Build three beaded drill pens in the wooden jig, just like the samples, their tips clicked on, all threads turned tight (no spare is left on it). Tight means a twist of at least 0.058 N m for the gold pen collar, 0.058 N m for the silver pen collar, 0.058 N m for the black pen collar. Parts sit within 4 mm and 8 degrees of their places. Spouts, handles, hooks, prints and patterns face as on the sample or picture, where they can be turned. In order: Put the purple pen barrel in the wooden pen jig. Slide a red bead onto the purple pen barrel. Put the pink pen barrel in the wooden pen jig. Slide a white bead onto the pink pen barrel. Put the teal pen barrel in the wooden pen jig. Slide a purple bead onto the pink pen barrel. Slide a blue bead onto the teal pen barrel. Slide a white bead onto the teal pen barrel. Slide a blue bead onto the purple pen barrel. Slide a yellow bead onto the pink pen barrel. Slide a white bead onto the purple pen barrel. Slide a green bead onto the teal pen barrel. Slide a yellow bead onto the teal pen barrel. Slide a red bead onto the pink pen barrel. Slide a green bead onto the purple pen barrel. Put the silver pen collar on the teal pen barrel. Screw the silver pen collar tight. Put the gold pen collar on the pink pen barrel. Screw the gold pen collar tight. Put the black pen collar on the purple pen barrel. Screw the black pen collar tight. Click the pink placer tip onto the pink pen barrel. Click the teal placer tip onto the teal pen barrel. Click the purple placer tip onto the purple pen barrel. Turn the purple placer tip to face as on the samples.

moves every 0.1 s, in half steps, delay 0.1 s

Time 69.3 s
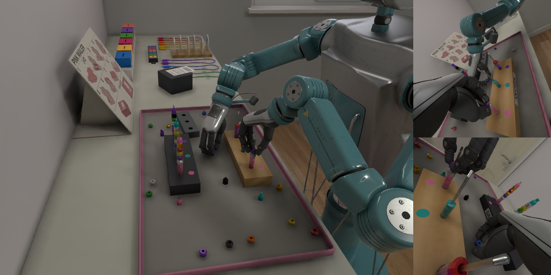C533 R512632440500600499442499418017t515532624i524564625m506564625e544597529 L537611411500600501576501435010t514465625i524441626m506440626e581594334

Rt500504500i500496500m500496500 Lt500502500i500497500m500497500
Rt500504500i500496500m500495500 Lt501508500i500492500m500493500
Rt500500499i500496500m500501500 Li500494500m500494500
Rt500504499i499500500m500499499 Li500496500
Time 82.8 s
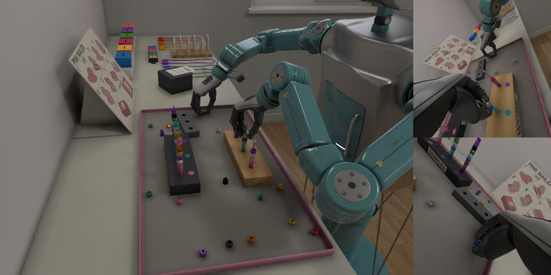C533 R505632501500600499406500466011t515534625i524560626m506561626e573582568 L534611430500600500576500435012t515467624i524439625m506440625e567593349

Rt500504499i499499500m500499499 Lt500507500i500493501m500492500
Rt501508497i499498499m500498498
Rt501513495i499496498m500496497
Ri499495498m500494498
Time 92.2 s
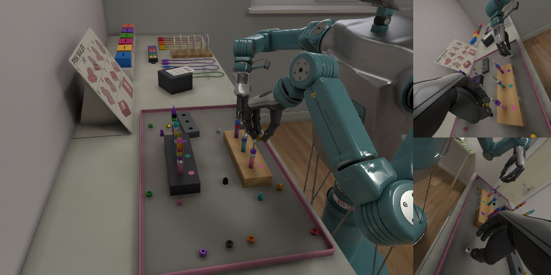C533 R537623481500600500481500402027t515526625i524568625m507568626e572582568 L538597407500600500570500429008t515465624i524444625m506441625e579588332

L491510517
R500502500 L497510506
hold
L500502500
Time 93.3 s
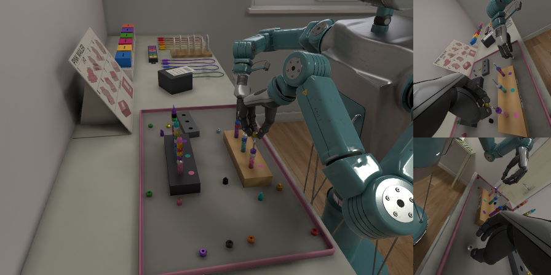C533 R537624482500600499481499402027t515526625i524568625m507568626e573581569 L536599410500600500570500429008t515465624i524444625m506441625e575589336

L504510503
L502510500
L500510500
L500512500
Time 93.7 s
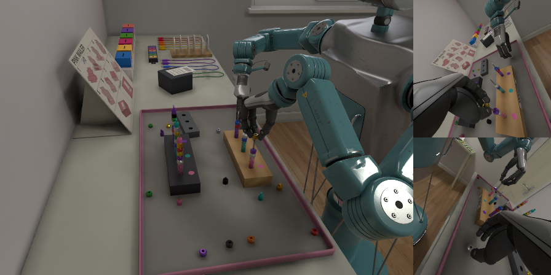C533 R537624482500600499481499402027t515526625i524568625m507568626e573581569 L537601411500600500570500429008t515465624i524444625m506441625e576590336

L500512500
L500510500
hold
hold
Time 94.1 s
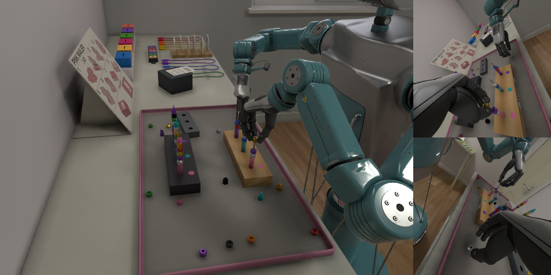C533 R537624482500600499481499402027t515526625i524568625m507568626e573581569 L537603411500600500570500429008t515465624i524444625m506441625e577591335

hold
R502512500 L500504500
R502524502 L500510500
R502532502 L500520500
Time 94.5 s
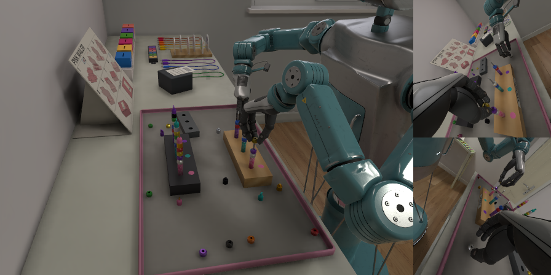C533 R537625482500600499481499402027t515526625i524568625m507568626e573581569 L537603411500600500570500429008t515465624i524444625m506441625e577591335

R502532500 L500524500
R500526498 L500520500
R500516500 L500514500t500490497i499504499m500506497
R500508500
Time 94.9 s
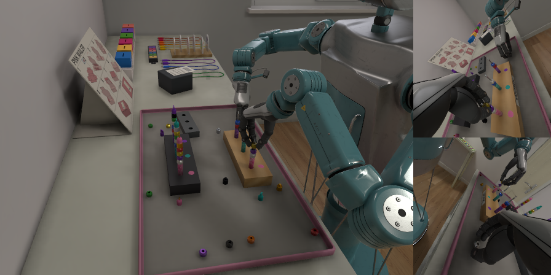C533 R538631482500600499481499402027t515526625i524568625m507568626e575584569 L537608411500600500570500429008t515465624i524444625m506441625e579594335

R500504500
L500500500
Rt501504500i500498501m500497500 Lt500492498i499503499m499505498
Rt500506500i500496501m500494500 Lt500497500i500501500m500502500
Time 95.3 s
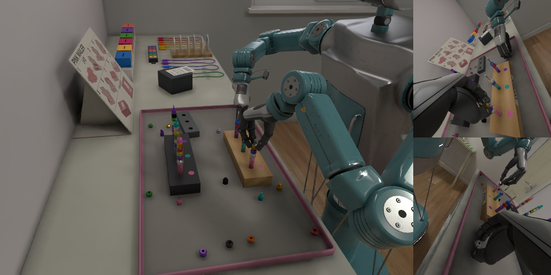C533 R538632482500600499481499402027t515526625i524568625m507568626e575584569 L537608411500600500570500429008t515466624i524444625m507441625e579594335

Ri500495500 Lt500501500i500499500m500499500
Rt500505500i500493500m500494500 Li500499500m500499500
Rt500505500i500493500m500494500 Lt500501499i500498499m500498499
Rt500505500i499494500m500494500 Lt500502500i500497500m500497500
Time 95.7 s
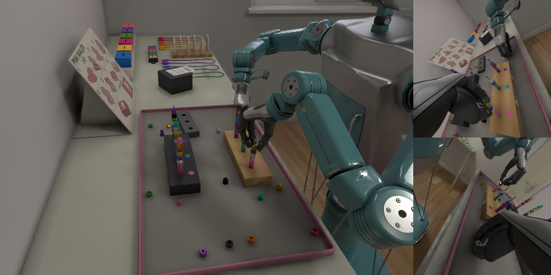C533 R538632482500600500481499402015t515531625i524561626m507561626e575584569 L537608411500600500570500429011t515467624i524442626m507440625e579594335

Rt500506499i499495499 Lt500506500i500492500m500494500
Rm499498499 Lt500507500i500491500m500494500
Rt501510496i499496498m499496497 Lt500504500
Rt501513496i499495498m499494497 Lt500502500
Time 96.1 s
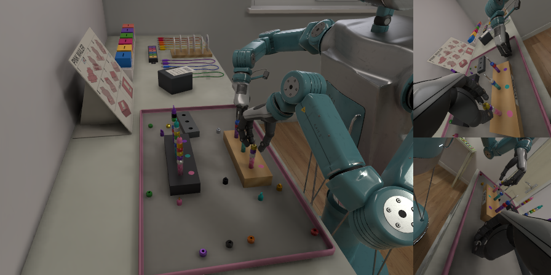C533 R538632482500600500481499402010t515533625i524557626m506558626e575584569 L537608411500600500570500429024t515473624i524434625m507434625e579594335

Rt501511496i499496498m500495497
Rt500508498i499496499m500496498
L500498500t500503500i499497500m500497500
L500490500t500507500i499493500m500493500
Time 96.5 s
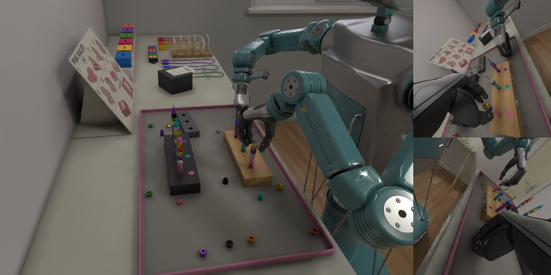C533 R538632482500600499481499402009t515534624i524558626m506558625e575584569 L537608411500600500570500429028t515475624i524432625m507432625e579594335

L498476500
L490456498500498500500
R500498500 L477436494502494502500
R500488500 L454428486503490505500
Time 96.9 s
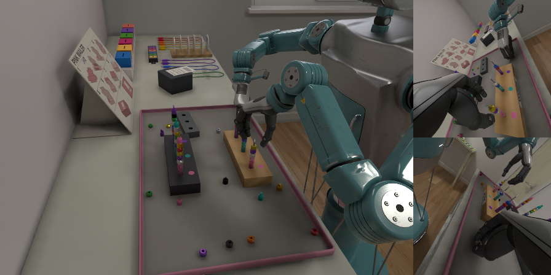C533 R538632482500600499481499402009t515534624i524557626m506558625e575584569 L535599411499600501571501430040t515481624i523425625m507426625e575589336

R500476498 L431430478503486505500
R497456491500502500500 L411444472503486505500
R495438483500506500500e476490488 L402460469503486507500
R490422466500508498500e455498476 L396478466503486507500
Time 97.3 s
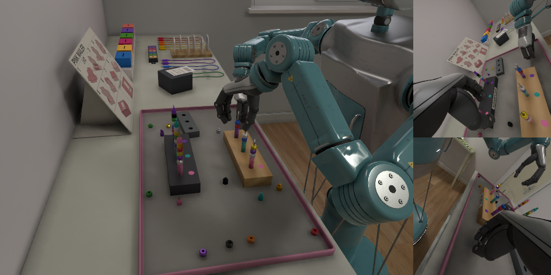C533 R537623480499600499480499402009t515534624i524557626m506558625e572582568 L518588405496600503578505437040t515481624i523425625m507426625e570582339

R487414449500510498500 L392488467503484509500
R483416434500512500500 L390502467503484507500
R480422426500512500500 L392510467505484507500
R477430421500510500500 L396526468505486509500
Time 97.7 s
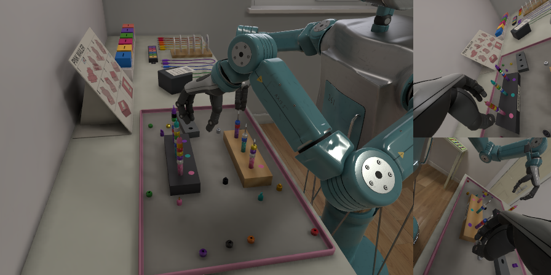C533 R534606467500600500472500404009t515534624i524557626m506558625e556584555 L495587399492600505584510447040t515481624i523425625m507426625e565579344

R478438419500510500500 L400542468503486509500
R480458428500510500500 L411564472503484509500
R486478441500508500500 L425580477503484509500
R492498464 L442596482503484509500
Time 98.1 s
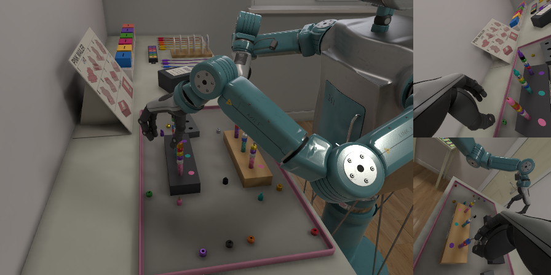C533 R530597454500600500466500406009t515534624i524557626m506558625e544582541 L478596393487599506588514455040t515481624i523425625m507426625e563581348

R495510483 L458602487503486507500
R497512495498500502500t499508498m500497499 L475598494503488507500
R498506498 L488584498503490507500
L496560499
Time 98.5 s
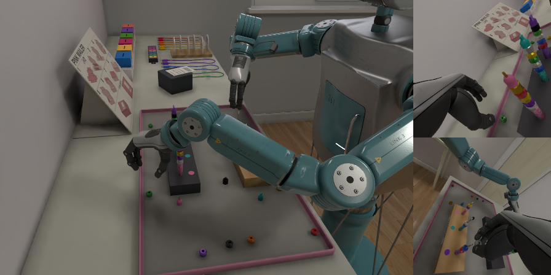C533 R529598450500600500465500406009t515534625i524557626m506558625e542583537 L470616391482598507591519464040t515481624i523425625m507426625e564590352

L498536500
L500516500
L500506500
L500502500
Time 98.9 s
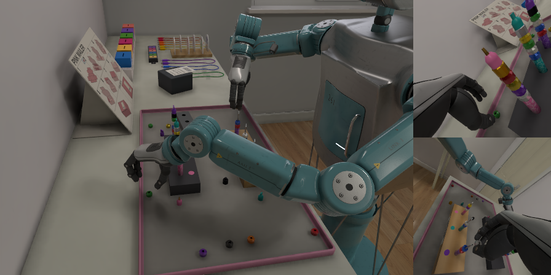C533 R529598450500600499465499406009t514534625i524557626m506558626e542583537 L470622391481598507592520465040t515481624i523425625m507426625e566594352

L500502500
R500502500
hold
hold
hold
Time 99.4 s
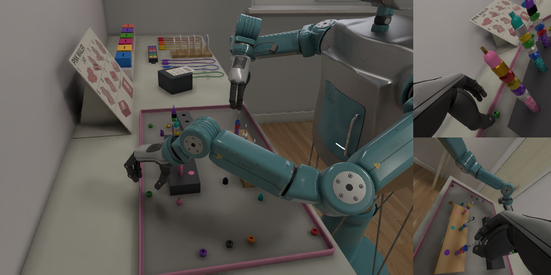C533 R529598450500600499465499406009t514534625i524557626m506558626e542583537 L470623391481598507592520465040t515481624i523425625m507426625e566594352

R502500500
R507504497
R509508495
R507508497
R502510498
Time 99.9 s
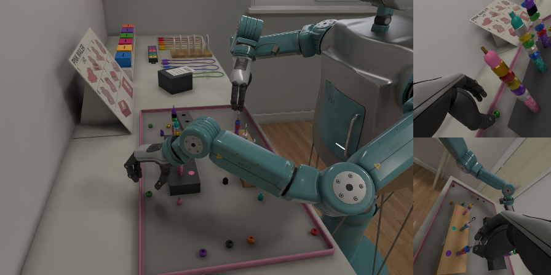C533 R530599449500600500465499406009t514534625i524557626m506558626e542584537 L470623391481598507592520465040t515481624i523425625m507426625e566594352

R500512500
R500512500
R500510500
R500510500
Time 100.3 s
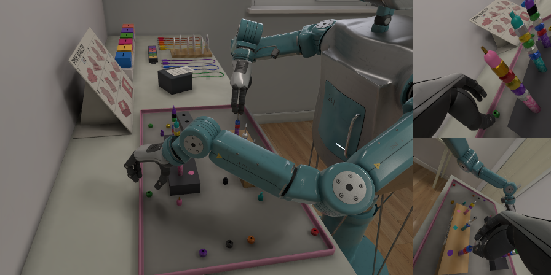C533 R530602449500600499465499406009t514534625i524557626m506558626e543585537 L470623391481598507592520465040t515481624i523425625m507426625e566594352

R500508500
hold
hold
R500506500 L487502506
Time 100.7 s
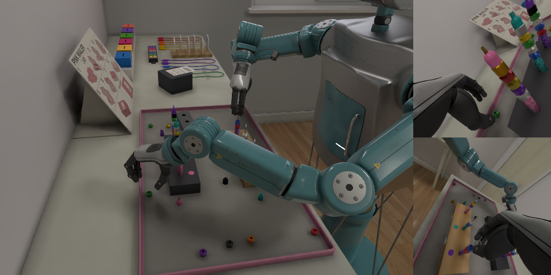C533 R530603449500600499465499406009t514534625i524557626m506558626e543586537 L470623391481598507592520465040t515481624i523425625m507426625e566594352

R500512500 L472506509
R500520500 L463510512
R500522500 L466514510
R500520500t501508498i500497499m500495498 L481518507
